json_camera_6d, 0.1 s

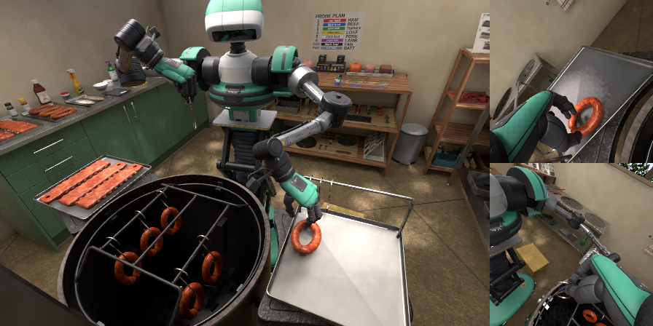R -172 -202 765, 10 70 71, 99 2 -15, 0, tips 14 42 124, 16 53 126, 6 45 66, -10 41 59, -21 41 54. L 154 152 686, 10 75 66, -82 -31 48, 31, tips 15 -24 125, 24 -70 125, 6 -70 125, -10 -40 66, -21 -39 60. Base. Camera 1566, -6 -83 -56
{"right": {"position": [-0.172, -0.202, 0.765], "rotation": [0.114, -0.716, 0.688, 0.989, 0.015, -0.148], "gripper": 0.000, "thumb": [0.014, 0.042, 0.124], "index": [0.016, 0.053, 0.126], "middle": [0.006, 0.045, 0.066], "ring": [-0.010, 0.041, 0.059], "little": [-0.021, 0.041, 0.054]}, "left": {"position": [0.154, 0.152, 0.686], "rotation": [-0.558, 0.589, -0.585, -0.823, -0.307, 0.477], "gripper": 0.031, "thumb": [0.015, -0.024, 0.125], "index": [0.024, -0.070, 0.125], "middle": [0.006, -0.070, 0.125], "ring": [-0.010, -0.040, 0.066], "little": [-0.021, -0.039, 0.060]}, "base": [0.000, 0.000, 0.000]}

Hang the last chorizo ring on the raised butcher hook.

{"right": {"position": [-0.172, -0.202, 0.765], "rotation": [0.114, -0.716, 0.688, 0.989, 0.015, -0.148], "gripper": 0.000, "thumb": [0.016, 0.049, 0.122], "index": [0.017, 0.047, 0.123], "middle": [0.006, 0.044, 0.066], "ring": [-0.010, 0.041, 0.059], "little": [-0.021, 0.041, 0.054]}, "left": {"position": [0.159, 0.173, 0.706], "rotation": [-0.551, 0.591, -0.589, -0.828, -0.303, 0.471], "gripper": 0.031, "thumb": [0.015, -0.023, 0.125], "index": [0.024, -0.071, 0.125], "middle": [0.006, -0.070, 0.125], "ring": [-0.010, -0.040, 0.066], "little": [-0.021, -0.039, 0.060]}, "base": [0.000, 0.000, 0.000]}
